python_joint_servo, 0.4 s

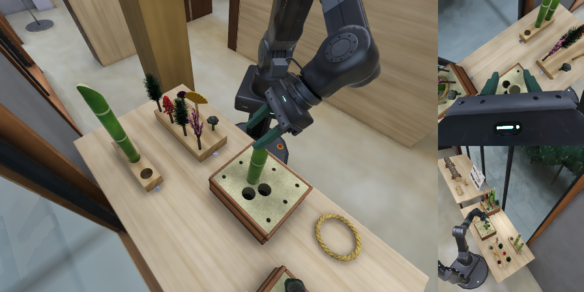R joints -23 26 88 -40 68 -79, 577 24 374, 30 -52 -80, -88 -48 -1, 54. Torso joints 452. Camera 880 38 736, -55 -19 -82, -33 95 0
arm.servo_j([-0.407, 0.446, 1.529, -0.703, 1.185, -1.384])
arm.gripper.move(0.054)
torso.move(0.452)

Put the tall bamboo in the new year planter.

arm.servo_j([-0.194, 0.336, 1.610, -0.746, 0.981, -1.671])
arm.gripper.move(0.058)
